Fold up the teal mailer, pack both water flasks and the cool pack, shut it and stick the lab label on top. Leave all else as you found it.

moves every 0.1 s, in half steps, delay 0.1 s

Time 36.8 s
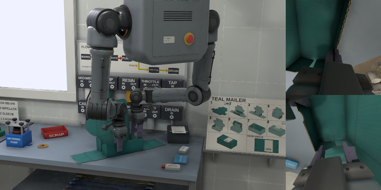C514 R496675720498600503445497584060e570606671 L475685690500600500553500415008e460606605

hold
hold
L500510500500496500522
hold
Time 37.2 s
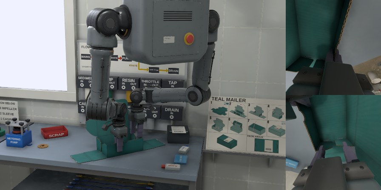C514 R497675720499600502445498584060e570606670 L475685690500600500553500415008e460606605

hold
hold
hold
hold
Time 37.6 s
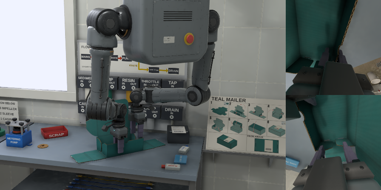C514 R497675719500600501446499584061e569606670 L475686690500600500554500416030e460606605

L502484497500500500500
L502456497500504500500
L504436498498506499500
L504430498498506499500
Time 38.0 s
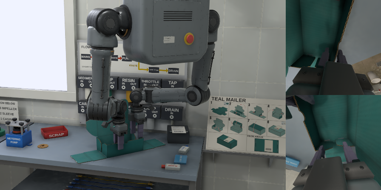C514 R497675719500600500446500584061e569606670 L475678690500600500552500415030e463606603

L504446498500504500500
hold
L502498497
hold
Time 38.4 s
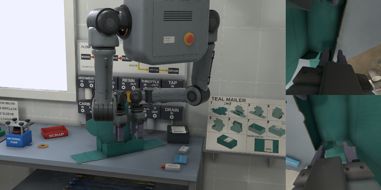C514 R497675719500600500446500584061e569606670 L475671690500600500551500414030e466606602

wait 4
L502502497
hold
hold
L471500486500474500470
L440500479500446500500
L427500473498434499500
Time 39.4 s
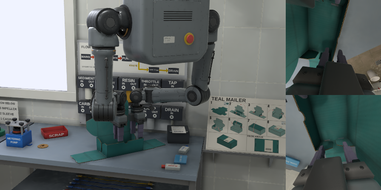C514 R497675719500600500446500584061e569606670 L471671689500600500562500422030e466606599

L428500476500434500500
L428500476499434502500
L426502475499434502500
L423508475500434500500
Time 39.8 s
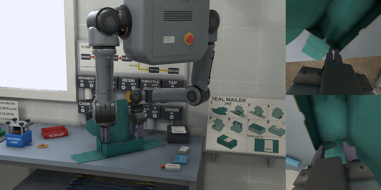C514 R497675719500600500446500584061e569606670 L454670684500600500592500462000e467606595

L418514472500434500500
L414524472500436500500
L411532472499438502500
L409538471499440502500
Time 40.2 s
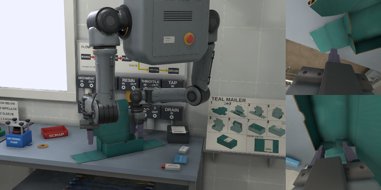C514 R497675719500600500446500584061e569606670 L436674679500600500599499511000e467606595

L411542472500444500500
L430558477500456500500
L454570483499470502500
L479554489499486502500
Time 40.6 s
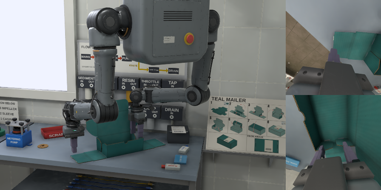C514 R497675719500600500446500584061e569606670 L418685674501600500588499547000e464606601

L494528494
L502516497
L504514498
L512508503500500500500
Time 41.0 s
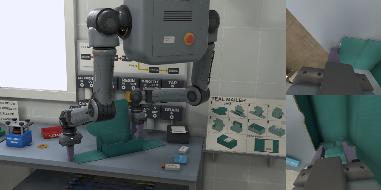C514 R497675719500600500446500584061e569606670 L416692674500600500586500550000e463606602

L523500508
L522486507
L513470501
L516464505
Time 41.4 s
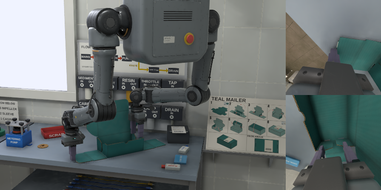C514 R498675719500600501446500584061e569606670 L419690675499600500586501551000e464606601

L519464507
L522466509
L527468510
L530472512
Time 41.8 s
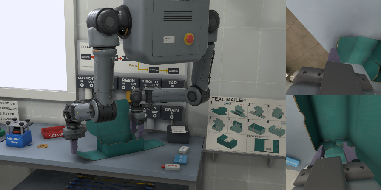C514 R498675719500600501446500584061e569606670 L421682677499600500586501550000e465606600

L534476514
L535482515
L537488516
L539498517
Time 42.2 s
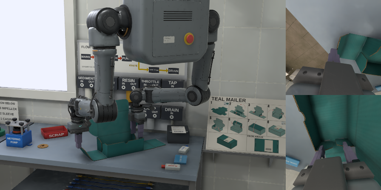C514 R498675719500600501445500584061e569606670 L427676680499600500586501550000e466606599

L537506516
L534518514
L530526512
L522536499
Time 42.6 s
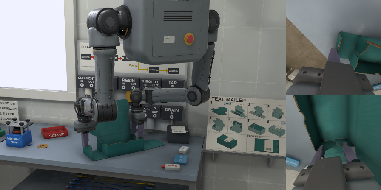C514 R498675719500600501445500584061e569606670 L435678684500600500586500550000e466606601

L510542485
L499546471
L494546465
L497536475
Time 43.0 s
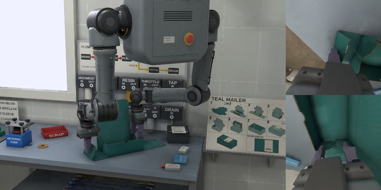C514 R498675719500600501446500584061e569606670 L436687682500600500586500550000e467606600

L502522489
L501514498
L503514499
L509508501
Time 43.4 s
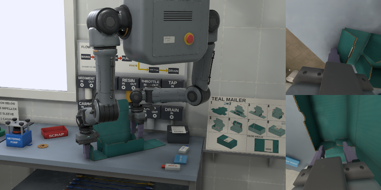C514 R498675719500600501446500584061e569606670 L435692680500600500586500550000e467606600

L514502504
L517486503
L518470505
L522464507
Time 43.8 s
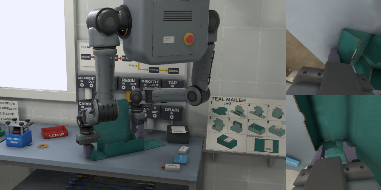C514 R497675719500600501445500584061e569606670 L436690680499600499586501550000e467606599

L524464510
L529466514
L534470514
L535472515
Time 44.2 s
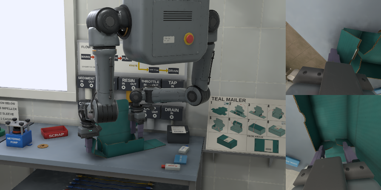C514 R497675719500600501445500584061e569606670 L439682682499600499586501550000e467606598

L537476516
L539482517
L539486517
L529482518
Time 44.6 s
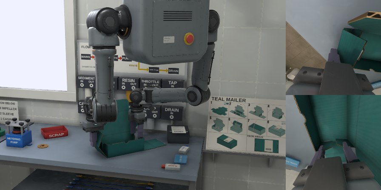C514 R497675719500600501445499584061e569606670 L446676686499600500587501550000e467606599

L516476520
L504472524
L498474522
L505488518
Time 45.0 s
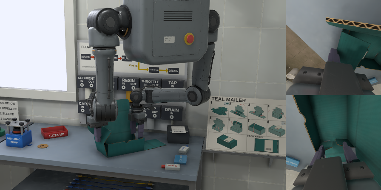C514 R497675719500600501445499584061e569606670 L448671691500600500586500550000e466606603

L520502513
L528510513
L526512512
L517508506
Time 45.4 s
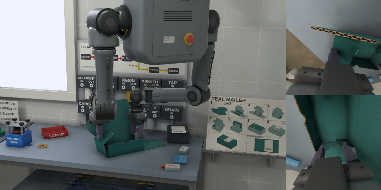C514 R497675719500600501445499584061e569606670 L452671694500600500586500550000e466606606

hold
hold
L502504497500500500540
L502504497500500500540
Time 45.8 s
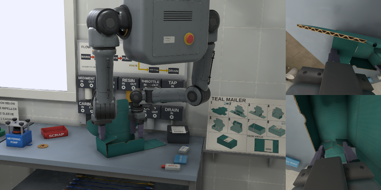C514 R497675719500600501446499584061e569606670 L453671695500600500586500550000e466606606

L502502497500500500540
L502502497500500500540
L502502497500500500540
hold
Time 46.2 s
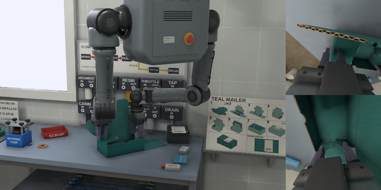C514 R497675719500600501446499584061e569606670 L453671695500600500586500550040e466606606

hold
hold
L501506498502500501500
L503522502510500506500
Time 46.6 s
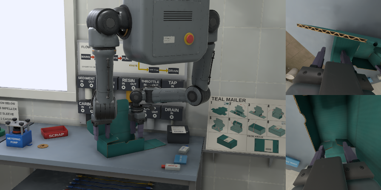C514 R497675719500600501446499584061e569606670 L453672695499600501586500550051e466606606

L504540505523500512500
L496552510537500521500
L488554516545500526500
L479552522550500529500
